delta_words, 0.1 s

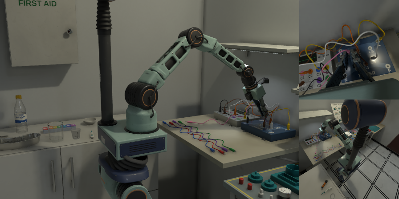R 615 457 1627, 49 84 22, 41 0 -91, 10. Base. Camera 555, 0 23 97, 100 0 0

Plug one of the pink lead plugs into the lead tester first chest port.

R down 4 close 10
